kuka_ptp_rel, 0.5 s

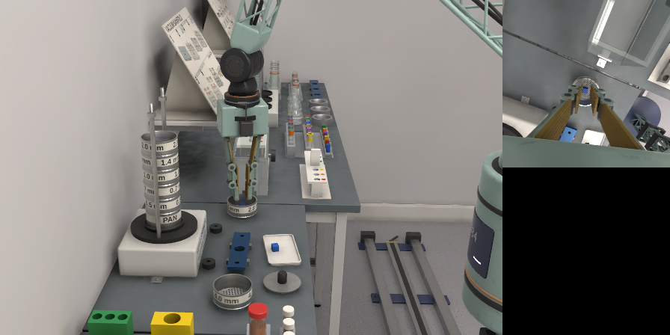R joints 22 46 115 0 18 53, 671 -265 65, 0 0 -100, -97 -25 0, 21. Torso joints 150. Camera 595 1161 703, 3 -93 -37, -100 -4 0

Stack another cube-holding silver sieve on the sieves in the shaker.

PTP_REL {A1 0.83, A2 -0.21, A3 4.10, A4 0.12, A5 -3.88, A6 -0.96}
